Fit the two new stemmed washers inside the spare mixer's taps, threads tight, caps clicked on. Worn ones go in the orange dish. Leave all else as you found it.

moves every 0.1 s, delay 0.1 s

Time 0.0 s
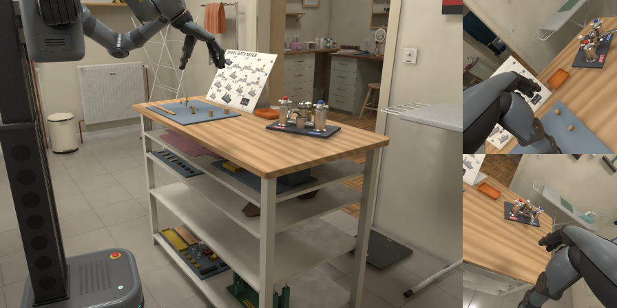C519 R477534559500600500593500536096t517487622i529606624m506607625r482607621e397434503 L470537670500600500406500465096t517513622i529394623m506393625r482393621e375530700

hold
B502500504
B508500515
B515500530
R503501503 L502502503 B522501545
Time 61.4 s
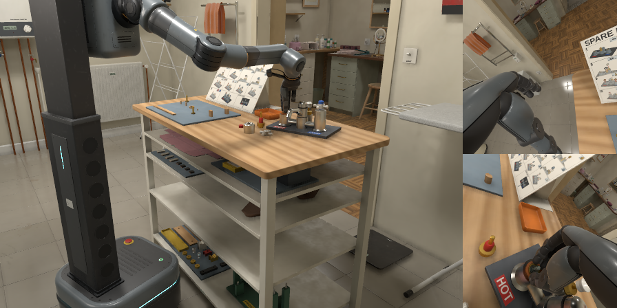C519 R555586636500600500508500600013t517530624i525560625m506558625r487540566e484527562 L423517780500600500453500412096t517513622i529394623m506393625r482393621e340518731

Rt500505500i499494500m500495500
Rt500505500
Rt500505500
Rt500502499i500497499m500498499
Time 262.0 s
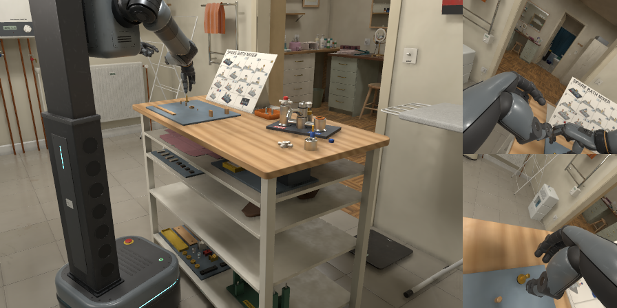C519 R441588762500600500507500600043t517517624i526576625m506576625r487540567e453532649 L397544783582537458454500411019t517478624i526429625m506456575r487460567e293514711

R499507496t500507500i499493500m500494500
R497513492
R498516493t500506500i499493500m500494500
R499516497t500506500i499493500m500494500
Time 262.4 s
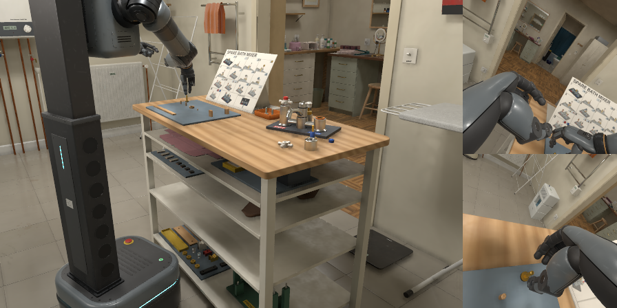C519 R441592761500600500508500600031t517523624i526570625m506571625r487540567e453533648 L396545783582537458454500411019t517478624i526429625m506456575r487460567e293514711

R499510500t500506500i499493500m500494500
R500503501t500506499i499493499m500494499
Rt500506499i499493499m500494499
Rt500505500i499494500m500495500
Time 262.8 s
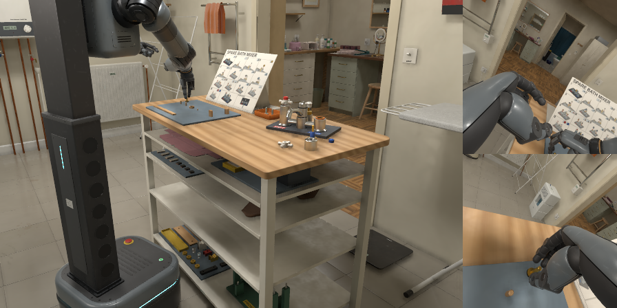C519 R440596760500600500507500600017t517530624i525562625m506564625r487540567e452534648 L396545783582537458454500411019t517478624i526429625m506456575r487460567e293514711

Rt500504500i500495500m500496500
Rt500504500i500495500m500496500
Rt500505500i500495500m500495500
Rt500505500m500495500
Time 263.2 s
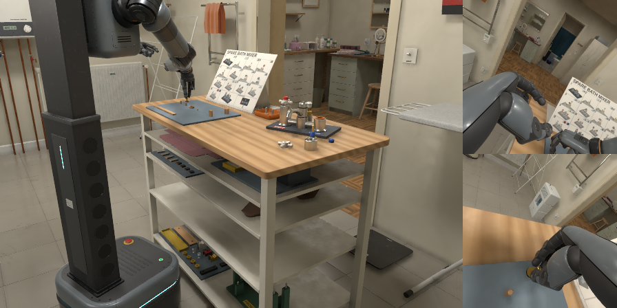C519 R441596760500600500507500600005t517535624i524555625m506558624r487540567e452534648 L396544783582537458454500411019t517478624i526429625m506456575r487460567e293514711

Rt500505500m500495500
Rt500503499i500497499m500499499
Rt501504498r500501498
Rr500500497
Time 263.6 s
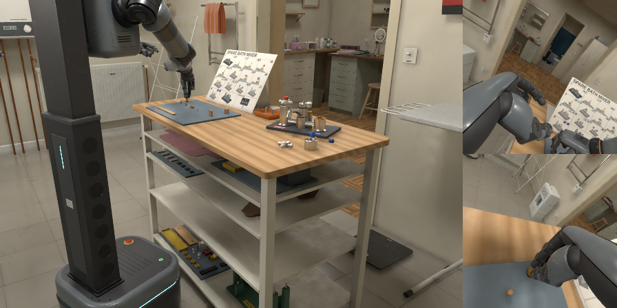C519 R440596760500600500507500600000t517538624i524552625m506554625r487540567e452534648 L396544783582537458454500411019t517478624i526429625m506456575r487460567e293514711

Rt500506498i500496499m500497499r500500497
Rt500505499m500496499r500500497
R500498499
R500490499
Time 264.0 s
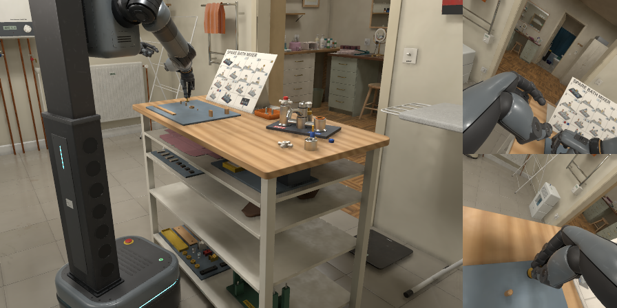C519 R441596760500600500507500600000t517538624i524550625m506555625r487540563e452534648 L396545783582537458454500411019t517478624i526429625m506456575r487460567e293514711

R502481498
R508474492
R516472484500501500500
R525478475500504500500i500499500r500501499
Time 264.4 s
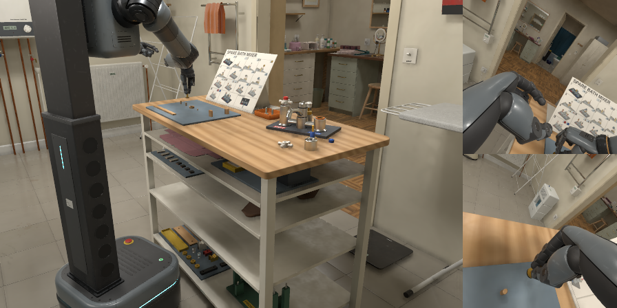C519 R442589759500600500507500600000t517538624i524550625m506555625r487541562e456535646 L396545783582537458454500411019t517478624i526429625m506456575r487460567e293514711

R532487468500507500500e528509469
R537492463499508500500e528509465
R538493461499508500500e525508463
R538493461499507501500
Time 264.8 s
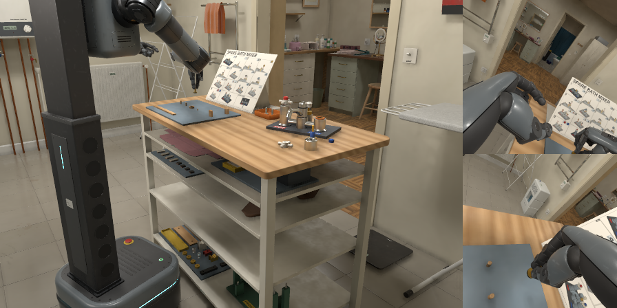C519 R457581744500600500518500598000t517538624i524550625m506555625r487541561e470540628 L396545783582537457454500411019t517478624i526429625m506456575r487460567e293514711

R538493461499507501500
R538493461499507500500
R538493462500507500500
R539494461500507500500
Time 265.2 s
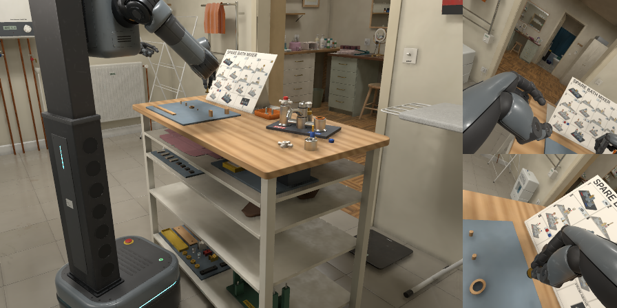C519 R472578729500600500527500596000t517538624i524550625m506555625r487541561e476541616 L396544783582537457454500411019t517478624i526429625m506456575r487460567e293514711

R538494462499507500500
R539493461499507500500
R538493462499507500500e512491464
R538493462499507500500
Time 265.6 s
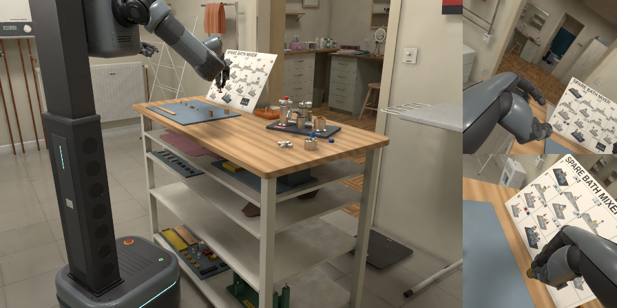C519 R489575712500600501537499593000t517538624i524550625m506555625r487541561e481540599 L396544783582537457454500411019t517478624i526429625m506456575r487460567e293514711

R538492462500507500500
R538493462500507500500
R538493461499507500500
R537492462499507500500
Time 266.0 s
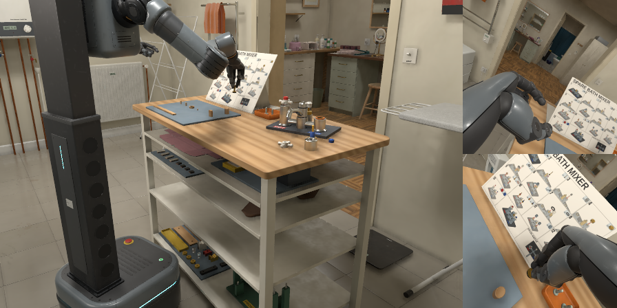C519 R507572693500600501548500588000t517538624i524550625m506555625r487541561e485534580 L396544783582537457454500411019t517478624i526429625m506456575r487460567e293514711

R538492462500507500500
R539493462500507500500
R538493462499507500500
R538493462499507500500
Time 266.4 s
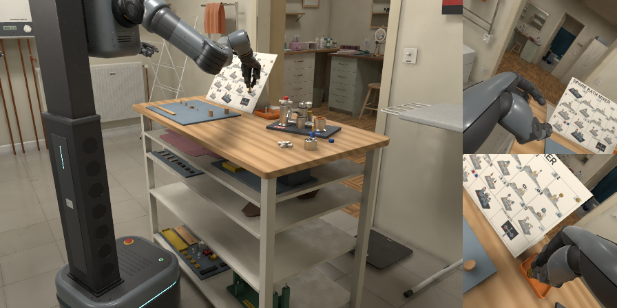C519 R522569678500600501556500583000t517538624i524550625m506555625r487541561e485530570 L396544783582537458454500411019t517478624i526429625m506456575r487460567e293514711

R538492462500507500500
R538493461500507500500
R537493462499507500500
R538493461499507500500e500483484
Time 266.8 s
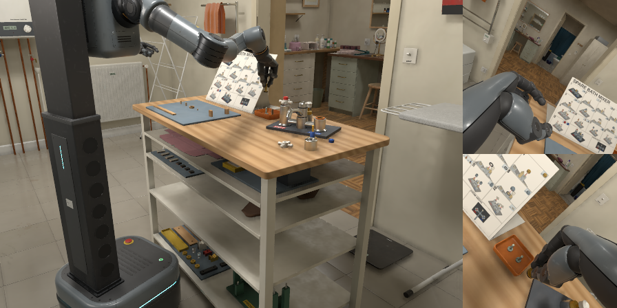C519 R539565662500600501564500577000t517538624i524550625m506555625r487541561e485524561 L396544783582537458454500411019t517478624i526429625m506456575r487460567e293514711

R537492462500507500500
R538492462500507499500
R538492462499507499500
R538493461499507500500
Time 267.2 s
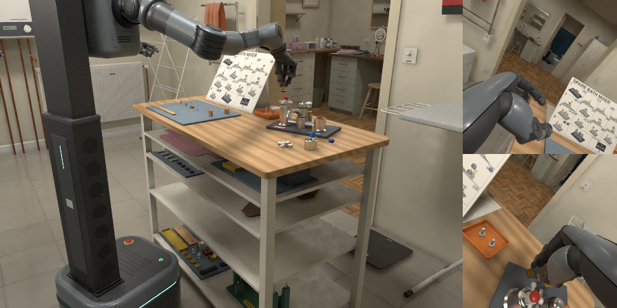C519 R558562643500600500573500569000t517538624i524550625m506555625r487541561e485516554 L396544783582537458454500411019t517478624i526429625m506456575r487460567e293514711

R537492462500507500500
R538492462500507500500
R537494462499507499500
R535499464499507499500
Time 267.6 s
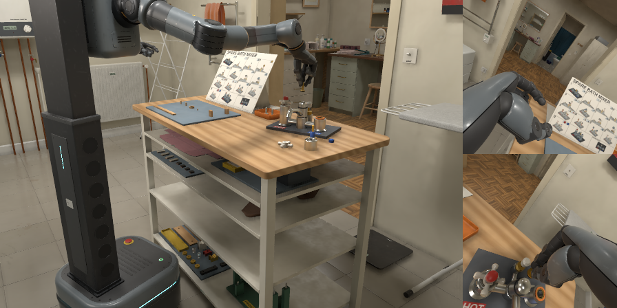C519 R572559628499600500579500562000t517538624i524550625m506555625r487541561e485514554 L396544783582537458454500411019t517478624i526429625m506456575r487460567e293514711

R532506468500506500500
R521519478500504500500
R510530489
R503534496
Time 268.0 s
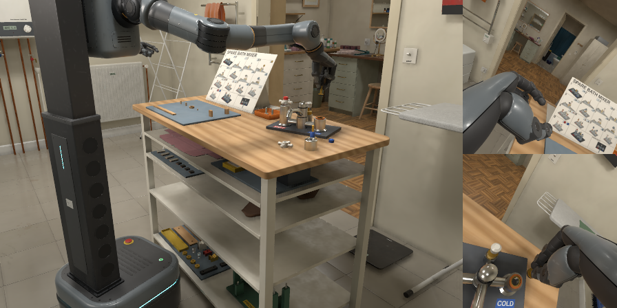C519 R585562615499600500584501555000t517538624i524550625m506555625r487541561e487514557 L396544783582537458454500411019t517478624i526429625m506456575r487460567e293514711

R500531500
R499524500
R499515500
R499507500
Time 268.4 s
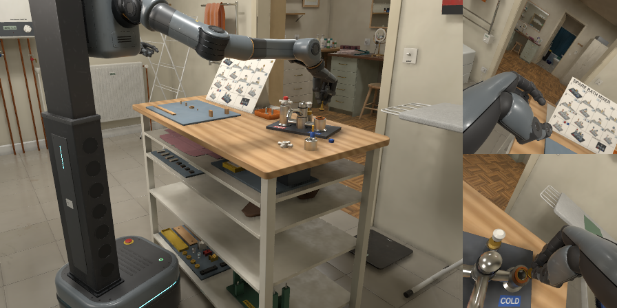C519 R586575614500600500584500555000t517538624i524550625m506555625r487541561e487519560 L396545783582537458454500411019t517478624i526429625m506456575r487460567e293514711

R500502500
R500500500
hold
R499501501
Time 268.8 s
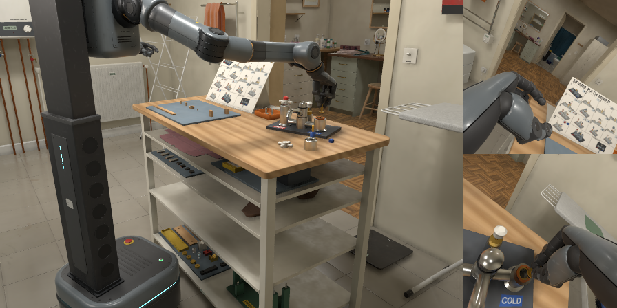C519 R586577614500600500584500555000t517538624i524550625m506555625r487541561e487520560 L396544783582537458454500411019t517478624i526429625m506456575r487460567e293514711

R499505502
R499509504
R499510504
R499509503
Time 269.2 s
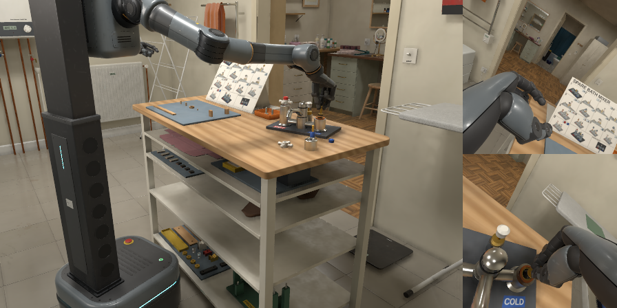C519 R586580615500600500584500555000t517538624i524550625m506555625r487541561e486522562 L396544783582537458454500411019t517478624i526429625m506456575r487460567e293514711

R500507501
R500505500
R500503500
hold
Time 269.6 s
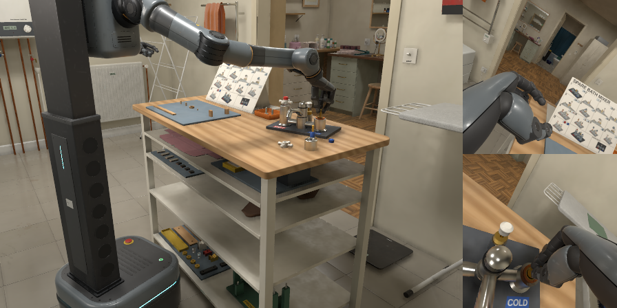C519 R586583615500600500584500554000t517538624i524550625m506555625r487541561e486523563 L396544783582537458454500411019t517478624i526429625m506456575r487460567e293514711

hold
R499503500t500504499i500499500
R499507500t500501500m500499500
R500508500t500499500i500501500m500501500
R500506500t500499500m500502500
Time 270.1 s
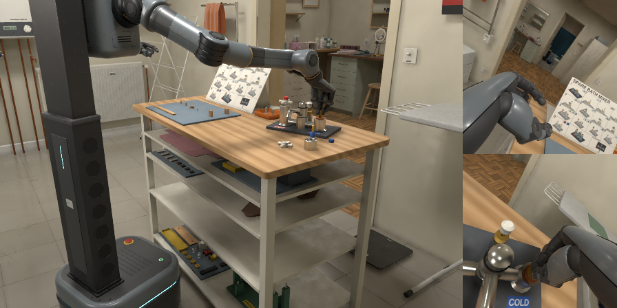C519 R586584615500600500584500555000t516538624i524550625m506555625r487541561e486523563 L396544783582537458454500411019t517478624i526429625m506456575r487460567e293514711

Rt500499499i500505501
Rt500498500m500503500
Rt500495500i501511501m500506500r500500501
Rt501490500i501514500m500511500r500499503
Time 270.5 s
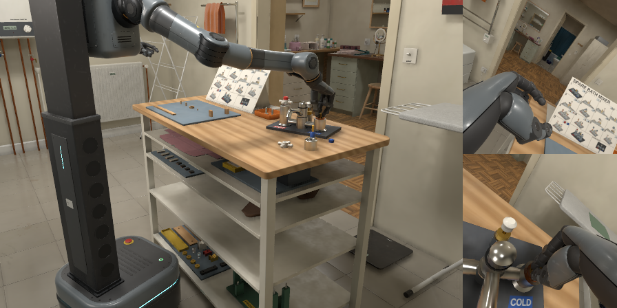C519 R586586616500600500584500555002t516535624i524550625m506558625r487541561e486524564 L396544783582537458454500411019t517478624i526429625m506456575r487460567e293514711

Rt501486499i502518500m500514499r500499504
R500498500t500483500i502518500m500516500r500499504
R500490500t500482500i502520500m500516500
R499482496i501515499m500512500
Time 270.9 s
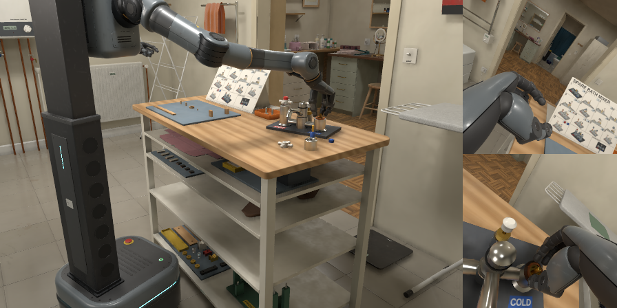C519 R586586616500600500584500554032t517522624i525569625m506572624r487540565e486524563 L396544783582537458454500411019t517478624i526429625m506456575r487460567e293514711

R494482483
R489485469t500498500e489484469
R485493458i500501500e484484465
R483499453e480488467
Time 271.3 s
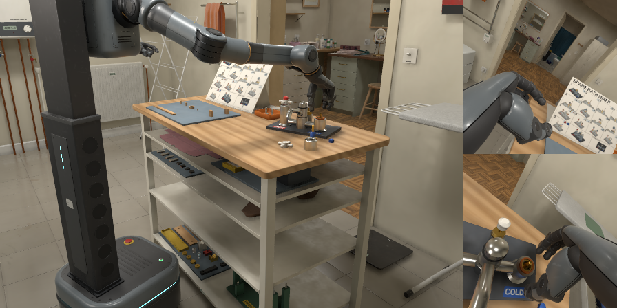C519 R583578606500600500584500555058t517509624i527584624m506584625r487540566e482518551 L396545783582537457454500411019t517478624i526429625m506456575r487460567e293514711

R483505454
R486508460
R491514475
R496516488
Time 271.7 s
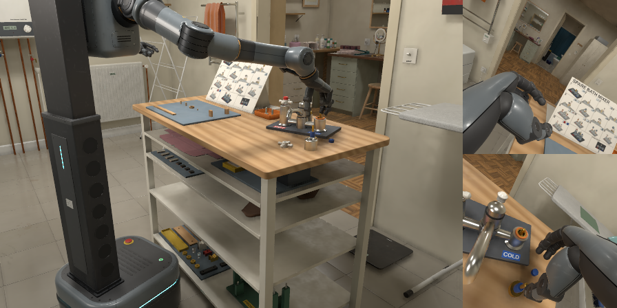C519 R576580589500600500584500555058t517509624i527584624m506584625r487540566e475516542 L396544783582537457454500411019t517478624i526429625m506456575r487460567e293514711

R499511497
R500504500
hold
hold
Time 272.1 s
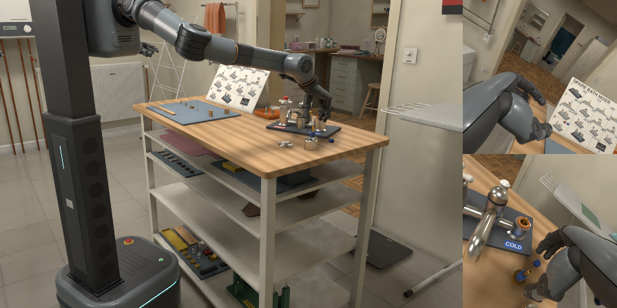C519 R576585586500600500584500555058t517509624i527584624m506584625r487540566e474517542 L397545783582537458454500411019t517478624i526429625m506456575r487460567e293514711

R498506502t500502500i500497500m500497500
R497513503500499500500t500505500i499495500m500495500
R498520503i500495500m500495500
R499524501t500504500i500495500m500495500
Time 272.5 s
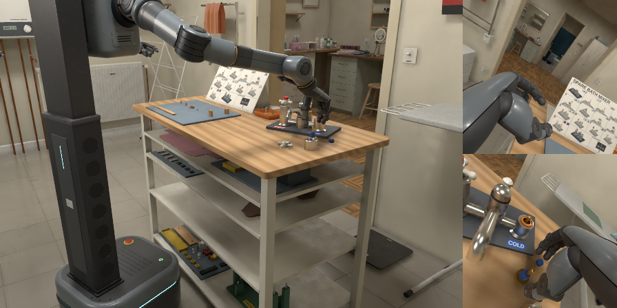C519 R575587587500600500583500555054t517511624i527581624m506582625r487540566e474518543 L396544783582537458454500411019t517478624i526429625m506456575r487460567e293514711

R499526500t500504500i500495500m500495500
R499525500t500504500i500495500m500495500
R500521500t500504500i500495500m500495500
R500516500t500504500i500495500m500495500
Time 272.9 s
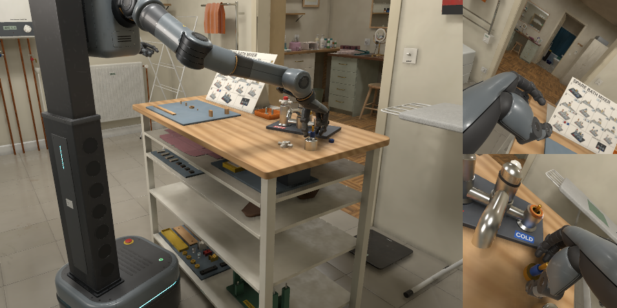C519 R574598587500600500583500555042t517516624i526575624m506576625r487540566e474524546 L396544783582537458454500411019t517478624i526429625m506456575r487460567e293514711

R500508500t500505500i500496500m500495500
Rt500505500i500496500m500495500
Rt500505500i500496500m500495500
Rt500505500i500496500m500495500
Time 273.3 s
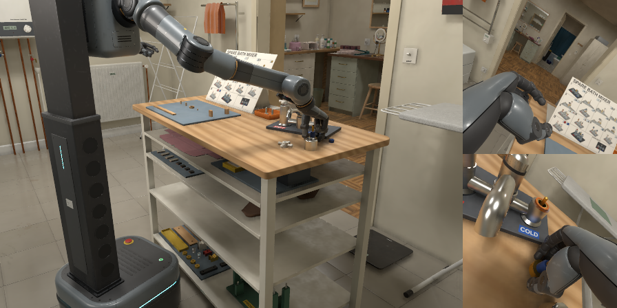C519 R575603587500600500583500555031t517522624i526570624m506569625r487540566e474526548 L396545783582537458454500411019t517478624i526429625m506456575r487460567e293514711

Rt500505500i500496500m500495500
Rt500500499i500496500m500495500
Ri500495500m500500499
Rt500506499i500499500m500498499
